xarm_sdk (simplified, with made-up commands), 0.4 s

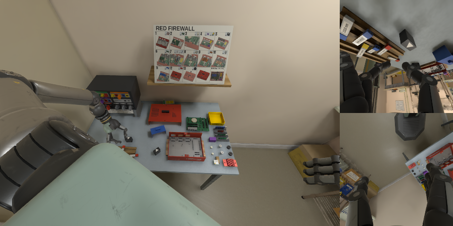R 384 -271 1329, 0 0 -100, 0 100 0, 126, tips 0 -75 145, 23 74 147, 0 74 147, -23 74 147. L 264 505 951, -4 -54 -84, 96 -26 12, 25, tips 0 22 145, 23 -100 131, 0 -21 146, -23 -100 131. Base. Camera 117 45 1656, 53 36 -76, 56 -83 0
right.set_servo_cartesian([383.8, -270.6, 1329.1, -179.9, -0.3, 180.0])
right.set_gripper_position(850)
right.move_thumb(0.0, -75.3, 145.1)
right.move_index(23.0, 73.6, 146.7)
right.move_middle(0.0, 73.6, 146.7)
right.move_ring(-23.0, 73.6, 146.7)
left.set_servo_cartesian([264.5, 505.3, 951.1, 172.1, 31.9, 70.7])
left.set_gripper_position(169)
left.move_thumb(0.0, 22.0, 145.1)
left.move_index(23.0, -100.5, 131.1)
left.move_middle(0.0, -20.7, 146.2)
left.move_ring(-23.0, -100.0, 131.5)
base.move(0.0, 0.0, 0.0)

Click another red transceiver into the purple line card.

right.set_servo_cartesian([383.9, -270.3, 1329.1, -180.0, -0.2, 180.0])
left.set_servo_cartesian([228.1, 485.4, 946.1, 177.6, 25.4, 41.4])
left.move_thumb(0.0, 22.6, 144.8)
left.move_index(23.0, -103.4, 128.2)
left.move_middle(0.0, -20.8, 146.6)
left.move_ring(-23.0, -103.9, 127.6)
base.move(0.1, 0.1, 0.0)
